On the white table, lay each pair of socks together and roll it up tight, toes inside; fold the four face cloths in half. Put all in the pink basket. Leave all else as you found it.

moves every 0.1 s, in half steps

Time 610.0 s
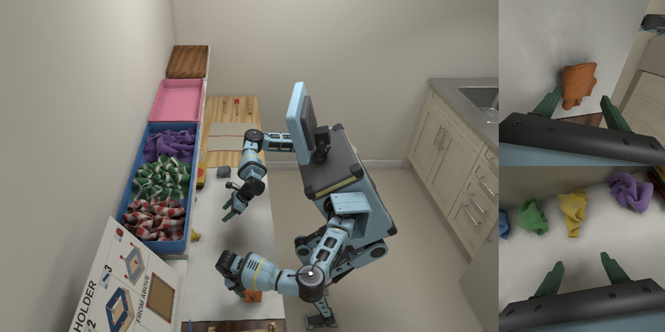C538 R473802546436577497495500600068e506754626 L504823460541591502591459504072e554766433

L489462499504500514500e514480491
L491460500504500518500
L495458502506500519500
L497460501506498519500
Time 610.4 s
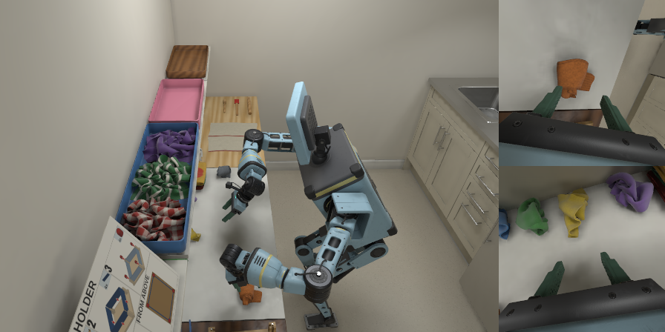C538 R473802546436577497495500600068e506754626 L503814460528596505596471503072e558762430

L496460500507498520500
L496458498507500520497
L501458498510498515500
L504458497514498512497
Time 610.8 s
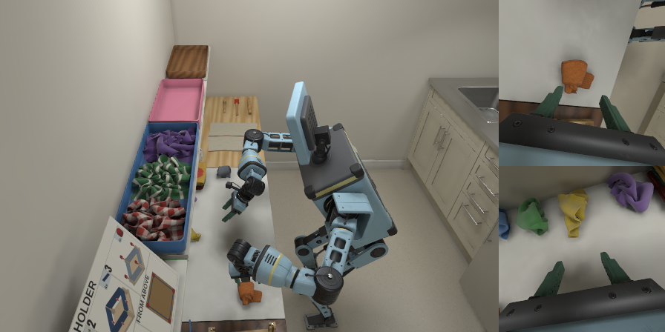C538 R473802546436577497495500600068e506754626 L503805460516598512599484503066e565760427

L503458495514498512500
L505458496515498510497
L505458496517498511500
L505458496517496511497
